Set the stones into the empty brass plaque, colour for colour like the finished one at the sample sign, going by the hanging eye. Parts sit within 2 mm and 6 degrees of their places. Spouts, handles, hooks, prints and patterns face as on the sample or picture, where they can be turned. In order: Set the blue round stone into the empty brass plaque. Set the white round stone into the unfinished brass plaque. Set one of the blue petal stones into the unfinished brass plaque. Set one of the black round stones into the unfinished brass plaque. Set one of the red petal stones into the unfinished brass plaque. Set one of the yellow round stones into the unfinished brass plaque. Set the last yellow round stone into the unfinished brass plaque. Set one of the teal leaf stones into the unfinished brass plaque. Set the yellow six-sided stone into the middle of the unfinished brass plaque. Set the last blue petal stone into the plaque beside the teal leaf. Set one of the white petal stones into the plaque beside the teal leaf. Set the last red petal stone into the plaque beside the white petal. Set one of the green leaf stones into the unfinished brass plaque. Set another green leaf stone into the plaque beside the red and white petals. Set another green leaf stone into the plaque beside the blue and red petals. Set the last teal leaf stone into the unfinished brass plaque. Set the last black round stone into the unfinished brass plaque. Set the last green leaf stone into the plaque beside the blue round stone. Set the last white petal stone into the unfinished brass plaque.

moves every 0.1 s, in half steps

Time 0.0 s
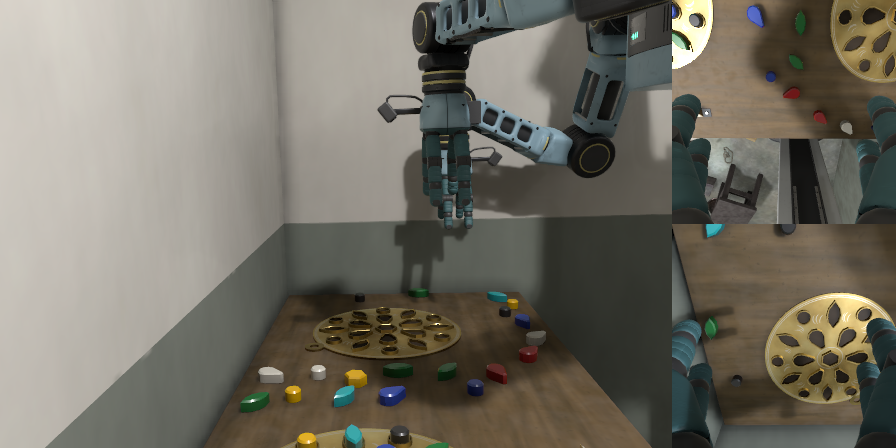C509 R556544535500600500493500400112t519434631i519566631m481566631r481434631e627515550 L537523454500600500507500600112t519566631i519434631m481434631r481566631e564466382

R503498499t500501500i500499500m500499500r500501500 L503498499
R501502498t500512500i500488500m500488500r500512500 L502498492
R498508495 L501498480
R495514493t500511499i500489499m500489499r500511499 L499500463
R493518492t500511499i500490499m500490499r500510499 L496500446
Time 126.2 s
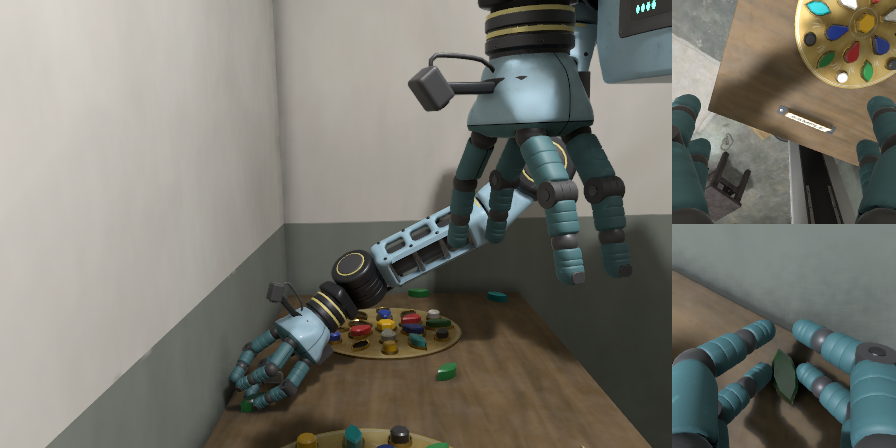C509 R466587439427557462454501589007t519489629i519511629m481517630r481484630e572516460 L534523355500600500466500594112t519566631i519434631m481434631r481566631e592465305

R503474504i500504502r500501501
R509460509500498500500m500498501
R515448519500496500500
R532446539502492501500m500497500
R547450558502488501500r500503499
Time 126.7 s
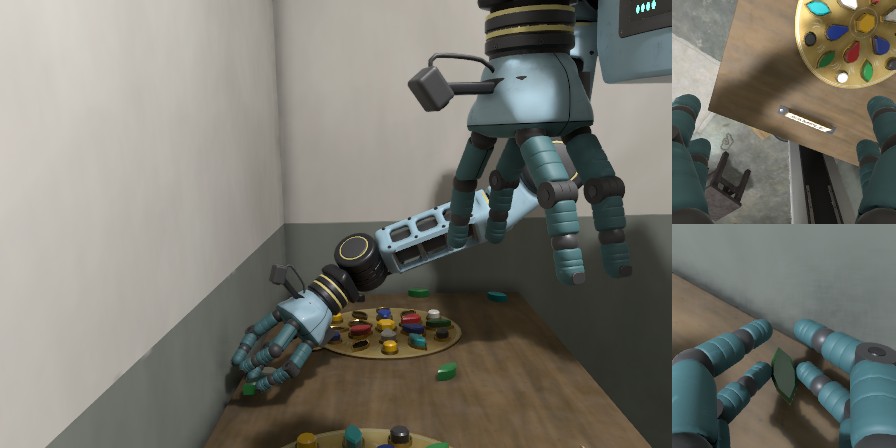C509 R468580441428557461452500588014t519485631i519515631m481517632r481483632e578517459 L534523355500600500466500594112t519566631i519434631m481434631r481566631e592465305

R562462580500486500500m500497499
R572472591499484502500m500496499
R577484599499482502500r500504499
R580492602499482502500
R582496603499480502500e546500564
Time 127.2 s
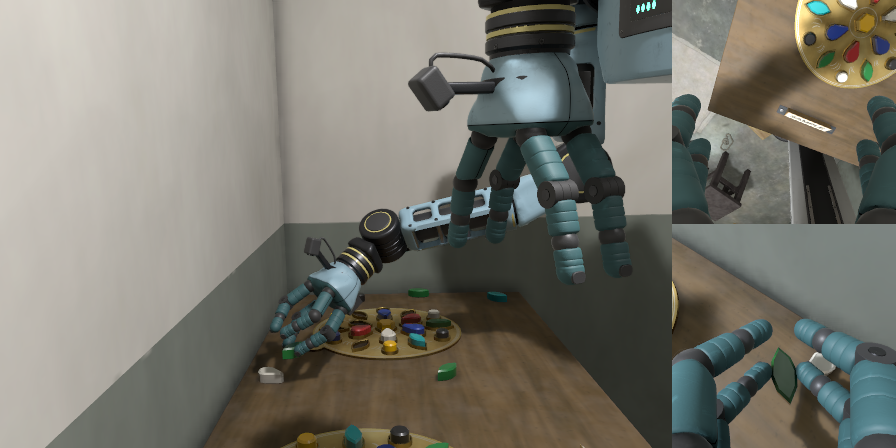C509 R481575458432558454444500583015t519484631i519515631m481517632r481483632e590519469 L534523355500600500466500594112t519566631i519434631m481434631r481566631e592465305

R582498603499480502500r500504498
R581498605500482500500m500496498r500505498
R582500603500482500500m500495498
R577506599500482500500
R573514590500482500500
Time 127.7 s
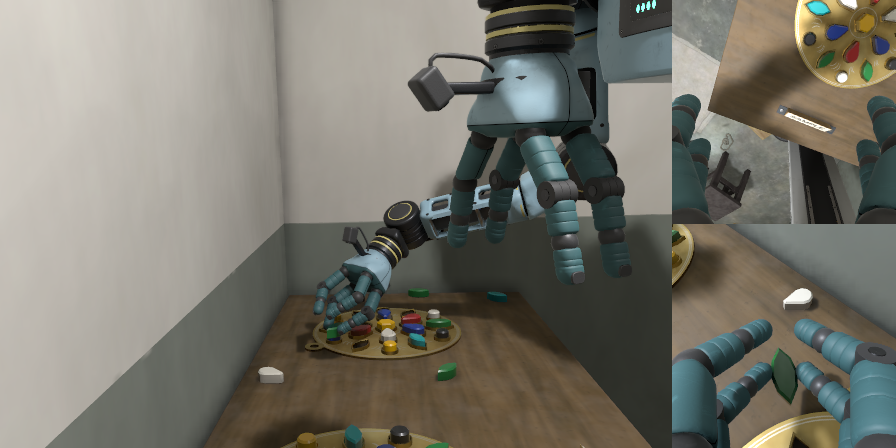C509 R496575478439557446434500575015t519484631i519515631m481517631r481483631e597518482 L534523355500600500466500594112t519566631i519434631m481434631r481566631e592465305

R560522576500482500500
R547526561500486500500r500505498
R533524542500488500500m500494498
R521520524r500506498
R511512513500496500500
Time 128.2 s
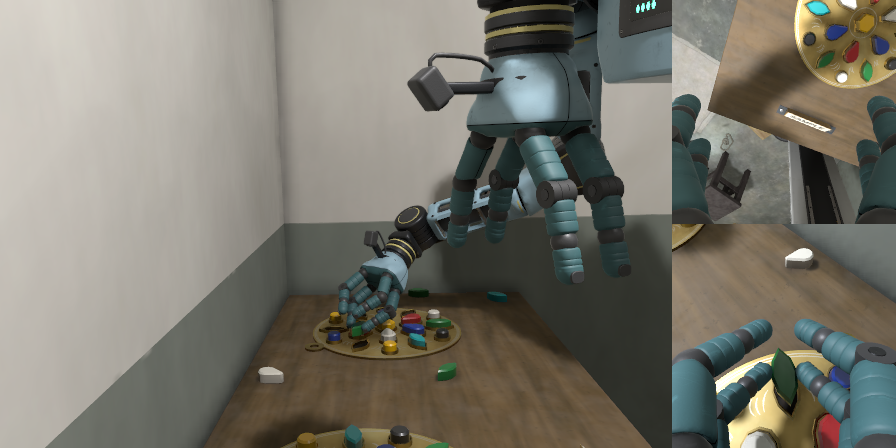C509 R505579490444557440427500568015t519484631i519515631m481517631r481483631e597516490 L534523355500600500466500594112t519566631i519434631m481434631r481566631e592465305

hold
hold
hold
hold
R501508498500502500500m500493497
R500518500500504500500r500507498
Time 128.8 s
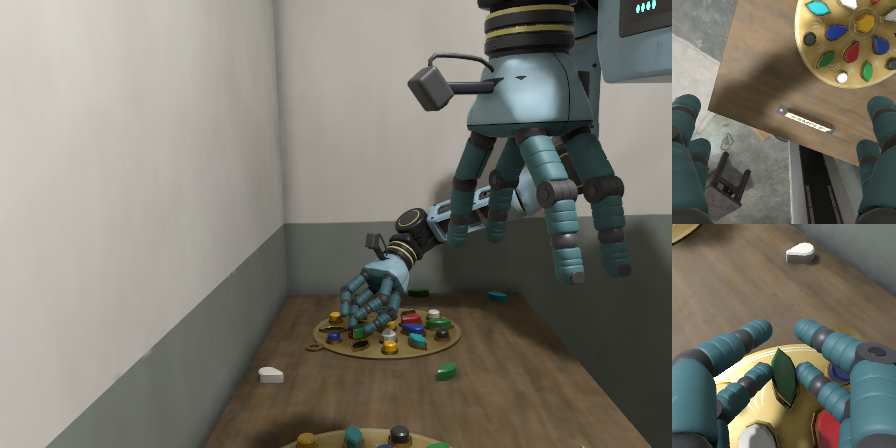C509 R506581491444557440427500568015t519484631i519515631m481516631r481483631e597516490 L534523355500600500466500594112t519566631i519434631m481434631r481566631e592465305

R500526500
R502526501m500493498
R502522501
R502516501t500493500i500507500m500500498r500501499
Rt500492500i500508500m500502498r500498499
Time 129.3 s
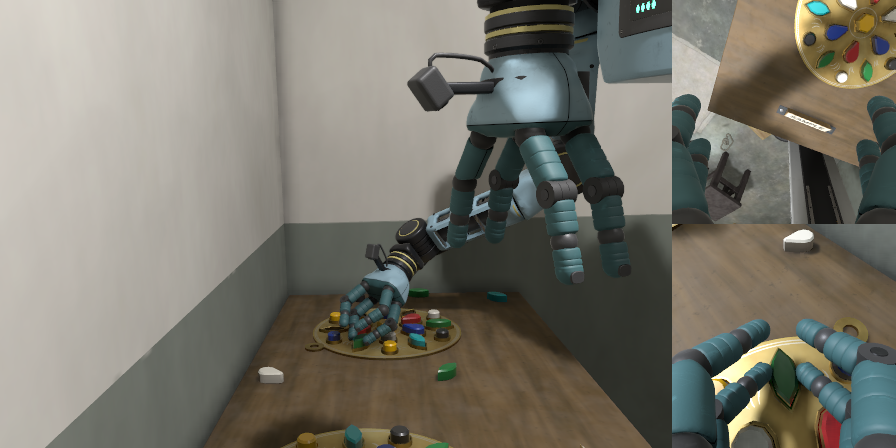C509 R505585491443557441428500569021t519481631i519518631m481517630r481483631e594517490 L534523355500600500466500594112t519566631i519434631m481434631r481566631e592465305

R503504499m500503499r500497499
Rm500504500r500497499
Rm500504501r500496500
R503498499m500504501r500496501
R502494501
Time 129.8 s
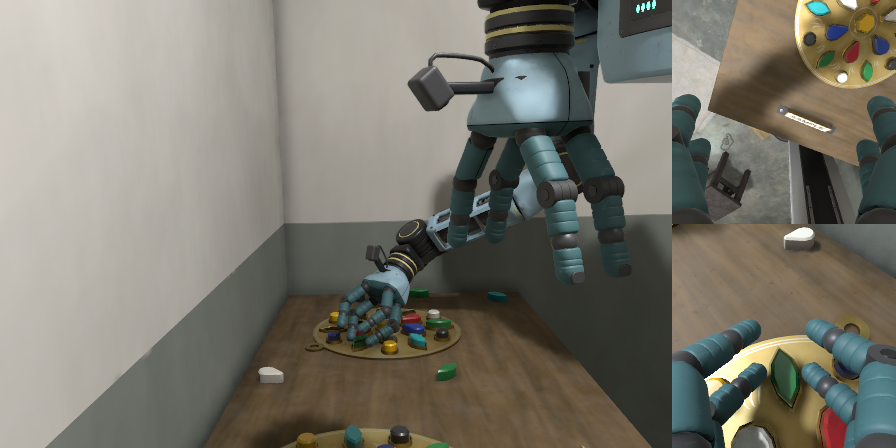C509 R506586491443557441428500569030t519477631i519523631m481522630r481478631e594517490 L534523355500600500466500594112t519566631i519434631m481434631r481566631e592465305

R502484501
R503472499
R509458491504500497500
R516448481505498494500
R535448464510496489500
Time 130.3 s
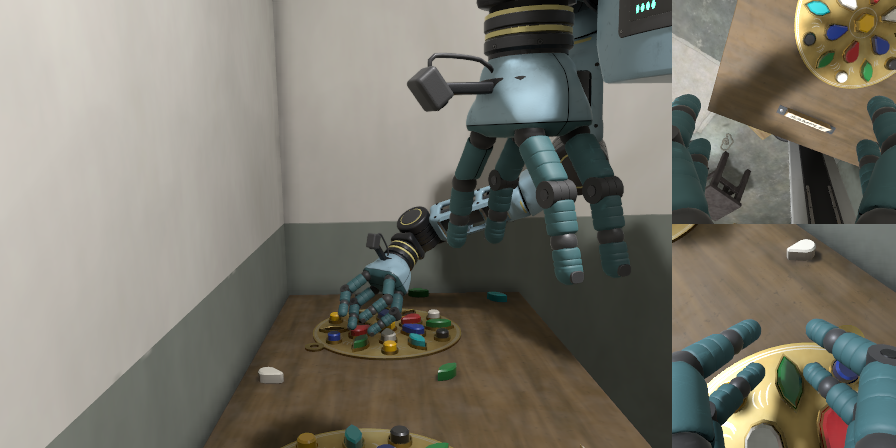C509 R507579489445560442428500569030t519476631i519523631m481523631r481477631e598516489 L534523355500600500466500594112t519566631i519434631m481434631r481566631e592465305

R549456444515494485500
R567470427521492482500
R579484413525492477500
R586492407526492475500e579478448
R588498404526492475500
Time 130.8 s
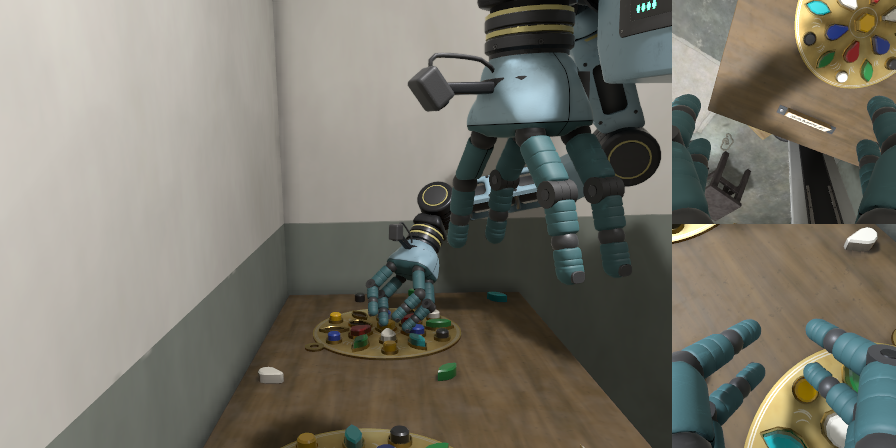C509 R521575475457575450424500565030t519476631i519523631m481523631r481477631e614513483 L534523355500600500466500594112t519566631i519434631m481434631r481566631e592465305

R585504406526492475500
R578510414526490475500e552474473
R565518428525492477500e536480487
R552524443524492481500e521486504
R535524462516494486500e508494511
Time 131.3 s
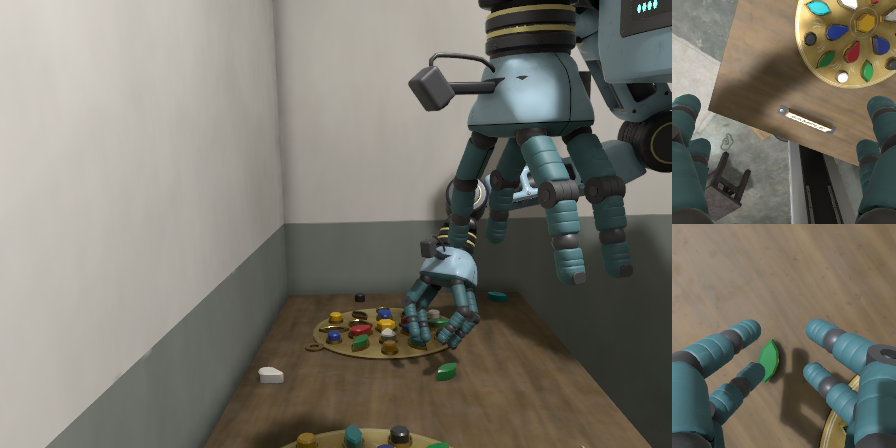C509 R535579460471588463421500561030t519476631i519523631m481523631r481477631e624508477 L534523355500600500466500594112t519566631i519434631m481434631r481566631e592465305

R521522477512496490500e501498516
hold
R506508497
hold
hold
hold
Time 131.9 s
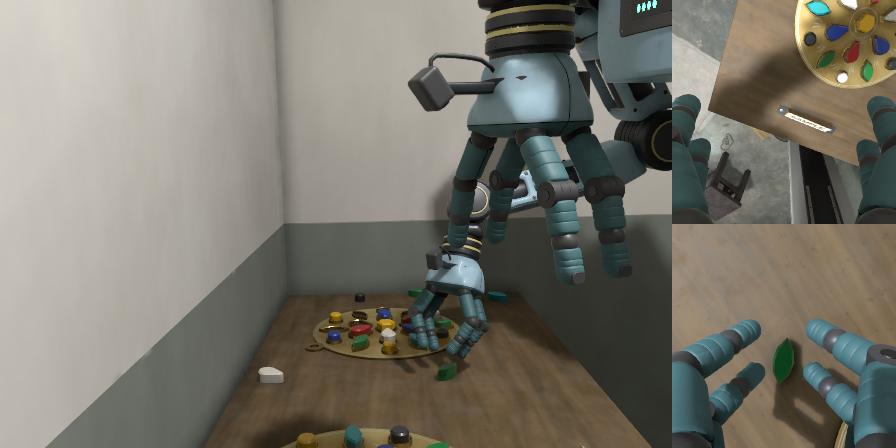C509 R537581458474591466420500560030t519476631i519523631m481523631r481477631e624508479 L534523355500600500466500594112t519566631i519434631m481434631r481566631e592465305

R499512497500498500500
R497526494
R497536492
R500536496
R501528498
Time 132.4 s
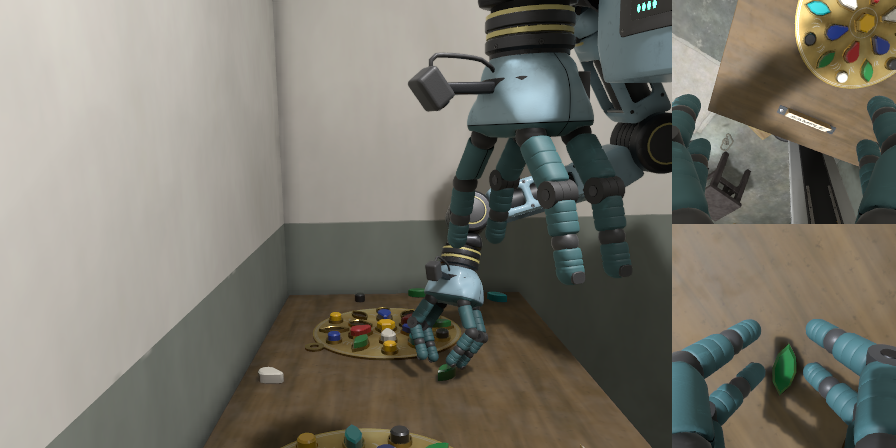C509 R536586457475591466420500560030t519476631i519523631m481523631r481477631e622509479 L534523355500600500466500594112t519566631i519434631m481434631r481566631e592465305

R502520501
R502512501
hold
hold
Rt500505500i500495500m500496500r500505500
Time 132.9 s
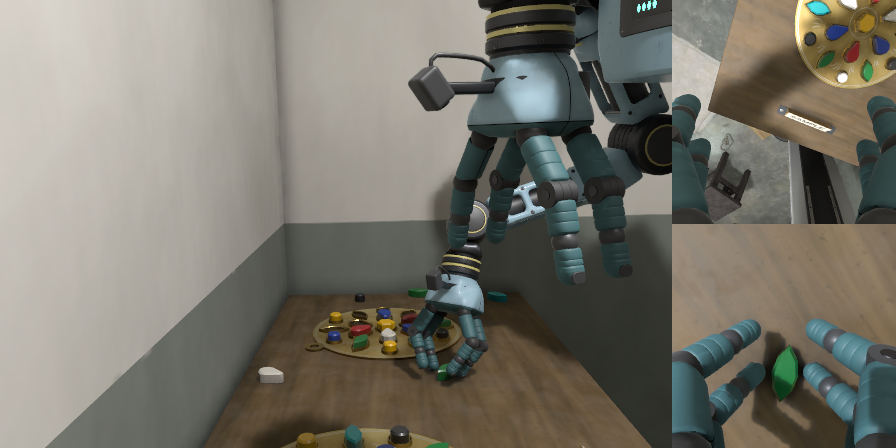C509 R536588457475591466420500560030t519476631i519523631m481523631r481477631e621510479 L534523355500600500466500594112t519566631i519434631m481434631r481566631e592465305

hold
Ri500495500r500505500
Rt500504500i500496500m500496500r500504500
Rt500501500i500499500m500499500r500501500
Rt500506498i500490497m500491498r500510497
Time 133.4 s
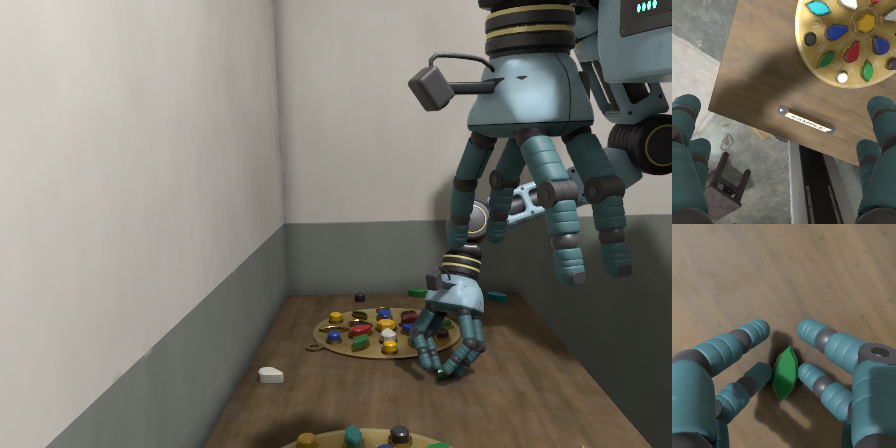C509 R536588457475591466420500560018t519483631i519517631m481518631r481483631e621510479 L534523355500600500466500594112t519566631i519434631m481434631r481566631e592465305

Rt500512496i500481492m500481493r500520492
Rt500516493i500475487m500475488r500526487
R502498501t500510496i500484492m500478490r500522489
R502488501t500492503i500512505m500499500r500499500
R501476503i500513506m500499501r500499501
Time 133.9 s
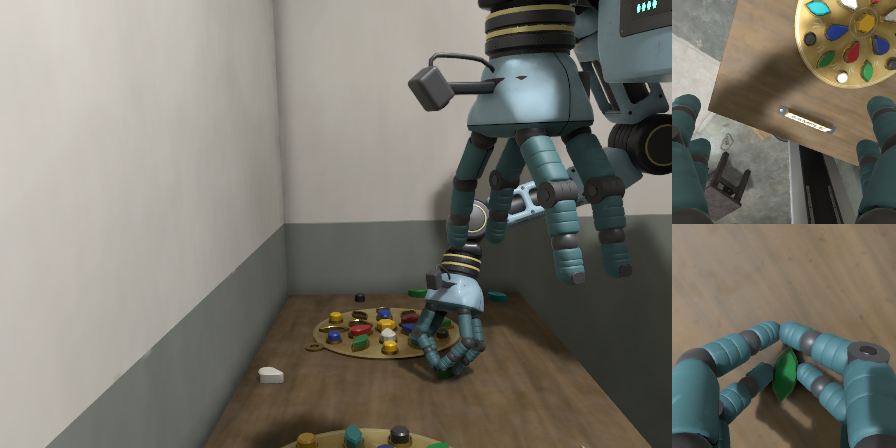C509 R536588457475591466420500560002t519489629i519507628m481517631r481484631e621510479 L534523355500600500466500594112t519566631i519434631m481434631r481566631e592465305

R501460512500498500500t500493503r500499501
R500450527500496500500i500506502
R498448555500492500500m500497500
R497452584500490500500r500502499
R494462612500488500500r500503499
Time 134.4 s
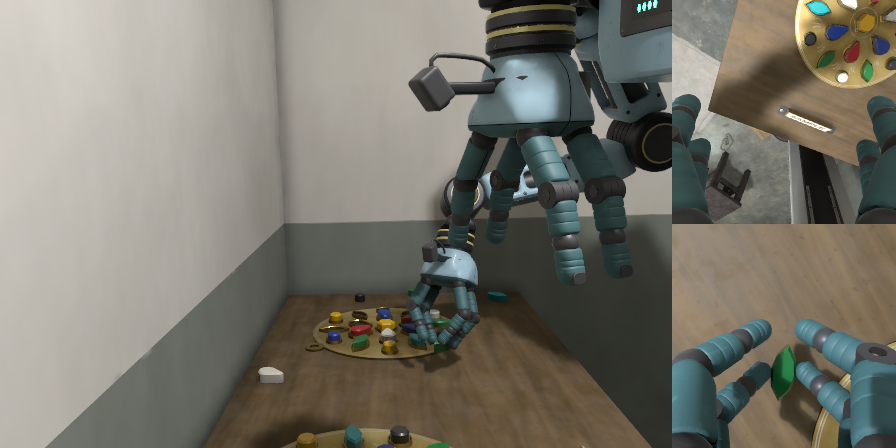C509 R536579466476591465418500557016t519484631i519516631m481517632r481482632e623508484 L534523355500600500466500594112t519566631i519434631m481434631r481566631e592465305

R493474631500486500500m500497499
R492484642500486500500r500504499
R493492648500486500500
R493496649499486502500
R493498648500486500500r500504499
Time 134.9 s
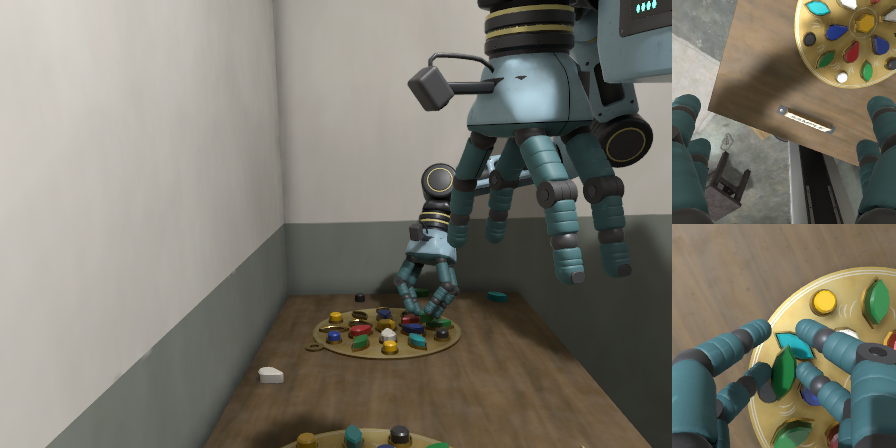C509 R534576493480590463412500548016t519484631i519516631m481517632r481483632e618506500 L534523355500600500466500594112t519566631i519434631m481434631r481566631e592465305

R493498649500486500500m500496498r500505498
R492498647500486500500
R493504640502486501500
R494512630502486501500
R496520608502488501500r500505499
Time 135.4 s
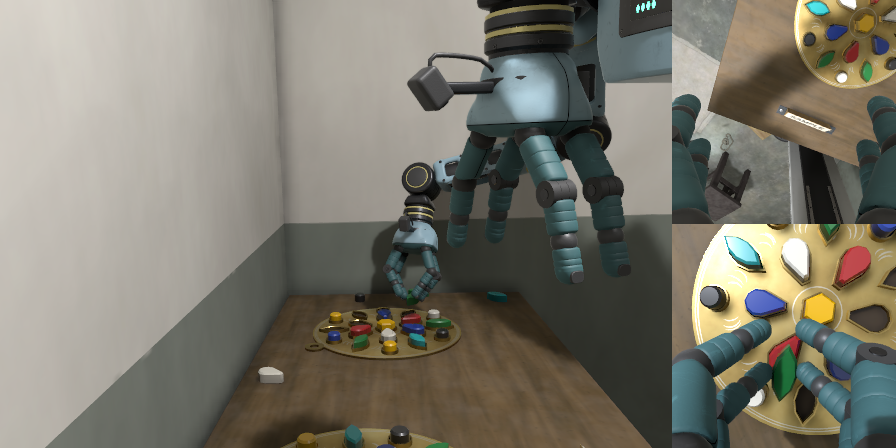C509 R532578521483590460408501540016t519484631i519516631m481517631r481483631e608503512 L534523355500600500466500594112t519566631i519434631m481434631r481566631e592465305

R497526584502490501500
R500524556502492501500m500495498
R500520534502494501500
R502512517r500506498
Rm500494499
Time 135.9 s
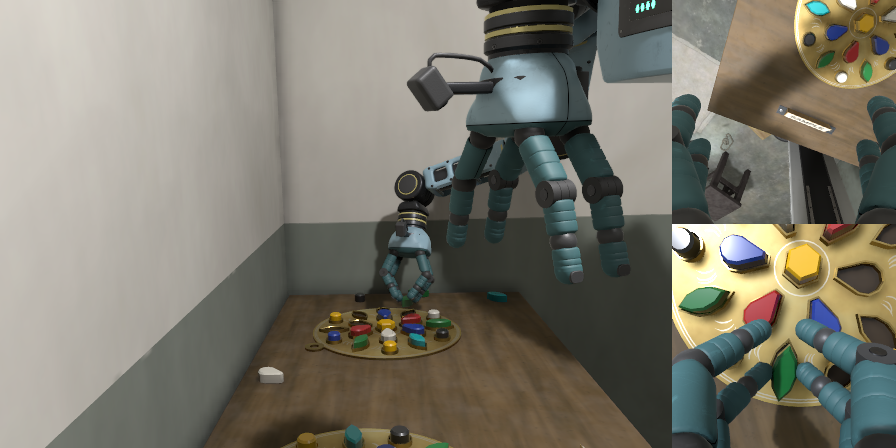C509 R531582530485590460406500535016t519484631i519516631m481517631r481483631e600502517 L534523355500600500466500594112t519566631i519434631m481434631r481566631e592465305

hold
hold
Rm500494498
hold
Rr500507498
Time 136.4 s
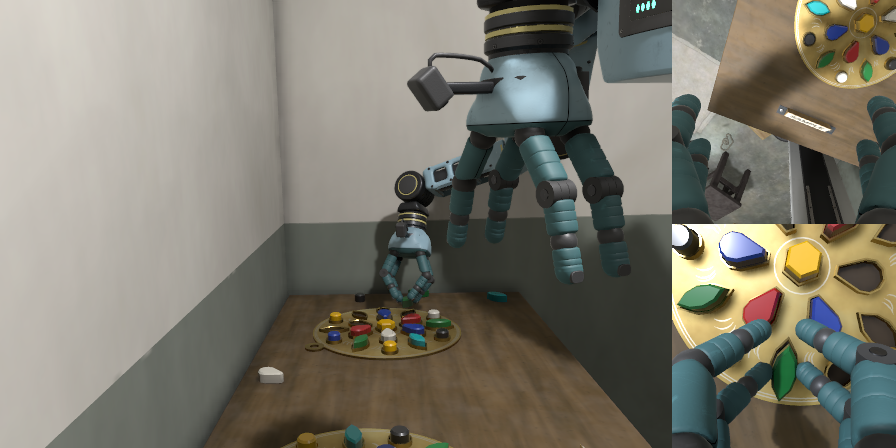C509 R531582531485590460406500535016t519484631i519516631m481517631r481484631e600502517 L534523355500600500466500594112t519566631i519434631m481434631r481566631e592465305

Rm500494498
hold
Rm500493498
Rm500493497r500507497
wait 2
R503506499
R504514497r500508498
R504520497m500492498
R503522499
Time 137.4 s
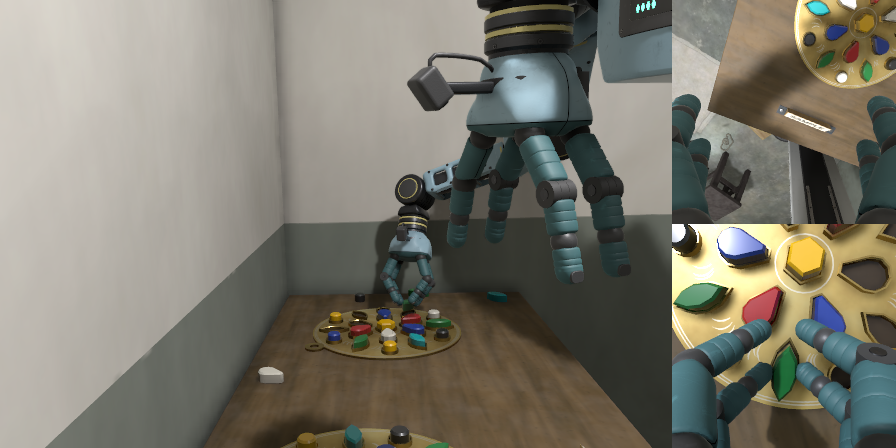C509 R531584530485590460406500535016t519484631i519516631m481516631r481484631e599503516 L534523355500600500466500594112t519566631i519434631m481434631r481566631e592465305

R503520499
R500516500t500494500i500506500m500498498r500502498
Rt500493500i500508500m500501498r500499498
Rm500502498r500498498
R503500499m500503499r500497499
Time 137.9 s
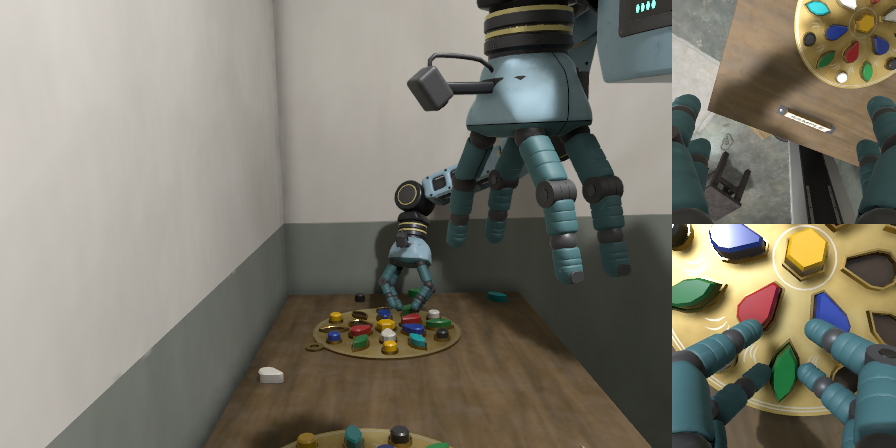C509 R531587531485590460406500535029t519477631i519523631m481518630r481482630e597503516 L534523355500600500466500594112t519566631i519434631m481434631r481566631e592465305

Ri500501500m500504500r500496500
Rm500504501r500496501
Rm500503501r500496501
R503496499m500502501
R503492499
R503484499
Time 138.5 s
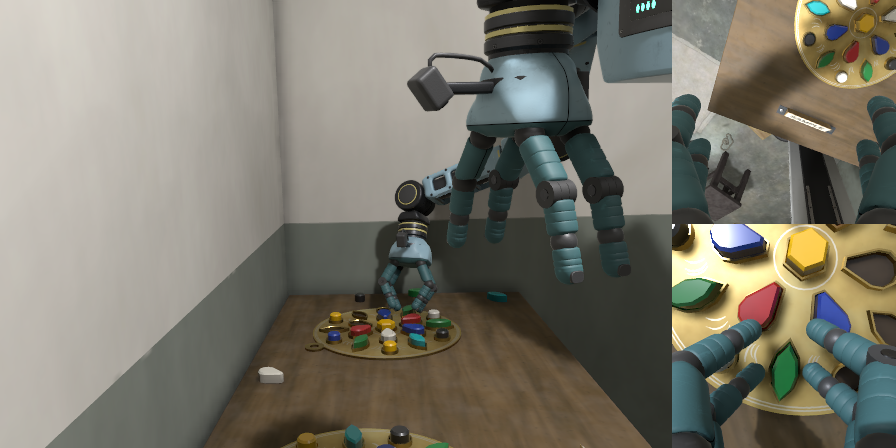C509 R531587530485590460406500535030t519477631i519523631m481523631r481477631e598503516 L534523355500600500466500594112t519566631i519434631m481434631r481566631e592465305

R503472499
R506458501500506500500
R511450506500512500500
R522450509500524500500
R533458515500532500500
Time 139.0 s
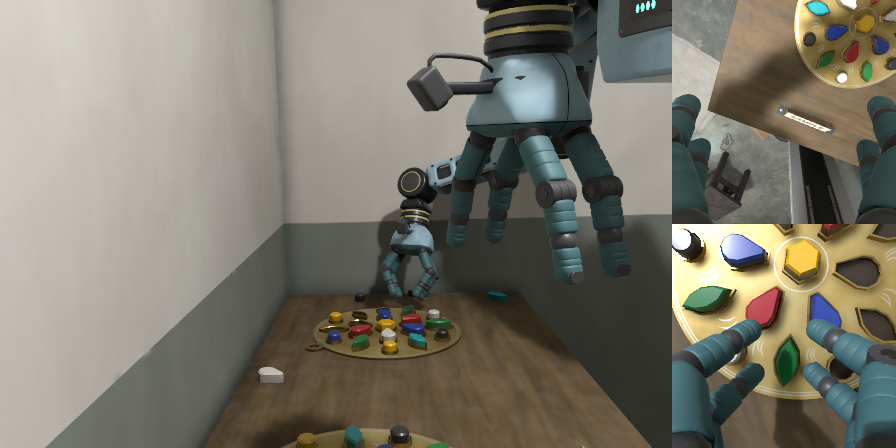C509 R532579531483591461408500540030t519477631i519523631m481523631r481477631e603502516 L534523355500600500466500594112t519566631i519434631m481434631r481566631e592465305

R544472520500542500500
R551486524500548500500
R554494526500552500500
R557498529500552500500
R557498529500552500500
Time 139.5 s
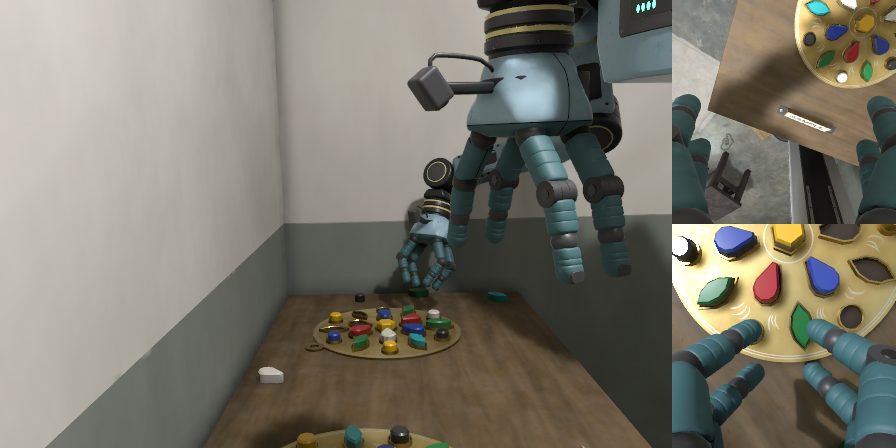C509 R541576536472591468425500566030t519477631i519523631m481523631r481477631e615501511 L534523355500600500466500594112t519566631i519434631m481434631r481566631e592465305

R559500530500554500500
R560500529500554500500
R560500529500554500500
R560500529500552500500
R559500530500552500500
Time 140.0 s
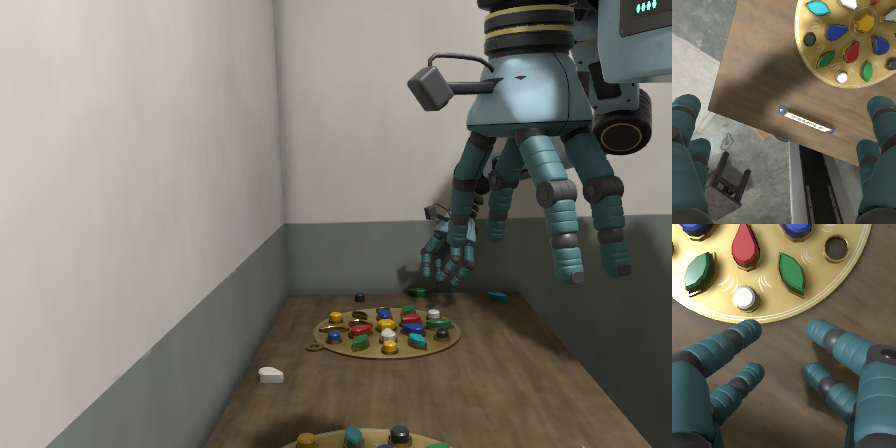C509 R551576543463591480453500588030t519477631i519523631m481523631r481477631e624500503 L534523355500600500466500594112t519566631i519434631m481434631r481566631e592465305

R559500530500552500500
R560500531500554500500
R560498531500554500500
R561500529500554500500
R561500529500554500500
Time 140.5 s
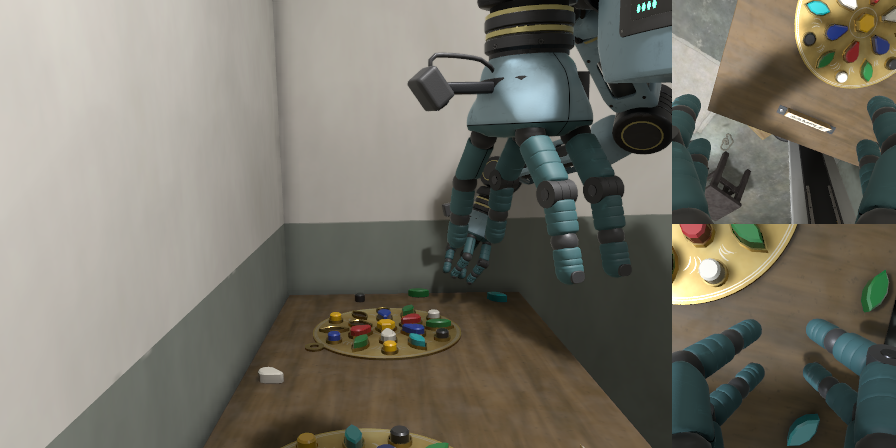C509 R563576549458591494488501599030t519477631i519523631m481523631r481477631e629500496 L534523355500600500466500594112t519566631i519434631m481434631r481566631e592465305

R561500529502554501500
R561500529500552500500
R560500531501552498500e509506462
R559504530501552498500
R553508528501554498500
